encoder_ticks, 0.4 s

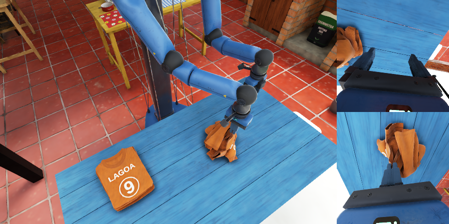R joints -20 35 59 0 -93 -84, 606 -20 940, 1 1 -100, -97 -25 -2, 3. L joints -1 9 97 0 -105 1, 488 211 925, 0 0 -100, 0 100 0, 94. Torso joints 788. Base. Camera 863 -468 1676, -55 28 -79, 54 84 -7
1816,2446,2724,2048,985,1092,3,2040,2148,3148,2048,848,2056,94,788,0,0,2048

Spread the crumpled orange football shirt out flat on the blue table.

1810,2401,2900,2036,923,1191,0,2041,2149,3147,2048,848,2056,94,788,0,0,2048
